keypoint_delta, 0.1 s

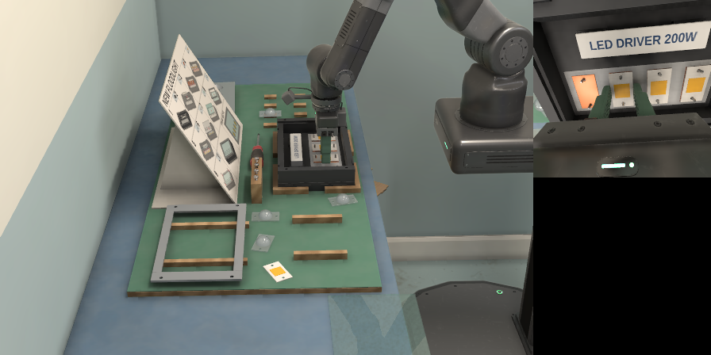R 113 882 1690, -1 100 0, 0 0 100, 33. Base. Camera 932, -1 49 87, 100 3 0

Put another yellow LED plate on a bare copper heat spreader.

R499502500500499484501499514 B500500500
